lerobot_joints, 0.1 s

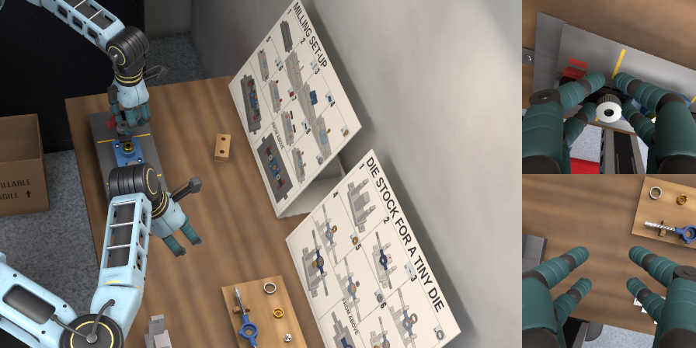R joints 82 54 -80 127 -114 83 -30, 463 -139 1036, 42 10 -90, 24 -97 1, 38, tips 19 -27 131, 19 27 131, -19 27 131, -19 -27 131. L joints 92 62 -104 112 -94 79 -21, 437 254 945, 0 0 -100, 32 -95 0, 7, tips 19 12 131, 19 -12 131, -19 -20 134, -19 20 134. Torso joints 740. Base. Camera 224 -1083 2387, 24 60 -76, 96 -28 8
{"right_j1.pos": 81.8, "right_j2.pos": 54.0, "right_j3.pos": -79.9, "right_j4.pos": 127.5, "right_j5.pos": -113.7, "right_j6.pos": 82.9, "right_j7.pos": -30.4, "right_grip.pos": 34, "right_thumb_x.pos": 18.6, "right_thumb_y.pos": -27.0, "right_thumb_z.pos": 131.2, "right_index_x.pos": 18.6, "right_index_y.pos": 26.8, "right_index_z.pos": 131.1, "right_middle_x.pos": -18.6, "right_middle_y.pos": 26.6, "right_middle_z.pos": 130.9, "right_ring_x.pos": -18.6, "right_ring_y.pos": -26.9, "right_ring_z.pos": 131.1, "left_j1.pos": 92.2, "left_j2.pos": 62.2, "left_j3.pos": -103.7, "left_j4.pos": 112.4, "left_j5.pos": -93.6, "left_j6.pos": 78.6, "left_j7.pos": -21.2, "left_grip.pos": 7, "left_thumb_x.pos": 18.6, "left_thumb_y.pos": 11.9, "left_thumb_z.pos": 130.9, "left_index_x.pos": 18.6, "left_index_y.pos": -11.8, "left_index_z.pos": 130.8, "left_middle_x.pos": -18.6, "left_middle_y.pos": -19.9, "left_middle_z.pos": 133.7, "left_ring_x.pos": -18.6, "left_ring_y.pos": 19.8, "left_ring_z.pos": 133.7, "t1.pos": 740.3, "forward.pos": 0.0, "left.pos": 0.0, "turn_left.pos": 0.0}

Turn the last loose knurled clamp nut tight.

{"right_j1.pos": 82.7, "right_j2.pos": 54.0, "right_j3.pos": -80.2, "right_j4.pos": 127.5, "right_j5.pos": -113.1, "right_j6.pos": 82.9, "right_j7.pos": -30.4, "right_grip.pos": 34, "right_thumb_x.pos": 18.6, "right_thumb_y.pos": -27.4, "right_thumb_z.pos": 130.5, "right_index_x.pos": 18.6, "right_index_y.pos": 27.1, "right_index_z.pos": 131.2, "right_middle_x.pos": -18.6, "right_middle_y.pos": 27.4, "right_middle_z.pos": 131.3, "right_ring_x.pos": -18.6, "right_ring_y.pos": -27.1, "right_ring_z.pos": 131.2, "left_j1.pos": 93.4, "left_j2.pos": 61.5, "left_j3.pos": -104.7, "left_j4.pos": 112.5, "left_j5.pos": -93.0, "left_j6.pos": 78.4, "left_j7.pos": -34.1, "left_grip.pos": 6, "left_thumb_x.pos": 18.6, "left_thumb_y.pos": 11.8, "left_thumb_z.pos": 130.9, "left_index_x.pos": 18.6, "left_index_y.pos": -11.4, "left_index_z.pos": 130.8, "left_middle_x.pos": -18.6, "left_middle_y.pos": 8.1, "left_middle_z.pos": 121.7, "left_ring_x.pos": -18.6, "left_ring_y.pos": -8.2, "left_ring_z.pos": 121.7, "t1.pos": 737.3, "forward.pos": -0.1, "left.pos": 0.1, "turn_left.pos": 0.0}
